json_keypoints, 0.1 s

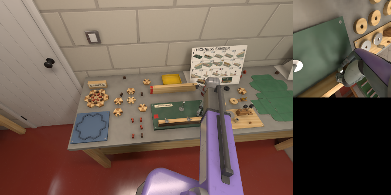R 563 15 46, -74 31 -59, 29 -65 -70, 8, tips 15 28 122, 15 67 123, 6 36 87, -8 31 78, -18 32 70. Base. Camera 27 196 829, 57 20 -80, 33 -94 0
{"arm": {"points": [652.5, -22.1, 117.0, 559.3, 24.0, 55.4, 567.5, 5.8, 35.8], "thumb": [15.1, 28.4, 122.0], "index": [15.1, 66.7, 122.8], "middle": [5.8, 36.1, 86.7], "ring": [-8.4, 31.0, 77.8], "little": [-18.3, 32.0, 70.1]}, "base": [0.0, 0.0, 0.000]}

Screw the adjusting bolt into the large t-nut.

{"arm": {"points": [653.2, -23.2, 115.9, 560.1, 22.4, 54.3, 566.8, 7.4, 37.5], "thumb": [15.1, 30.0, 122.5], "index": [15.9, 63.7, 122.3], "middle": [5.7, 36.1, 86.9], "ring": [-8.4, 30.9, 77.3], "little": [-17.9, 32.3, 70.7]}, "base": [0.0, -0.2, 0.000]}
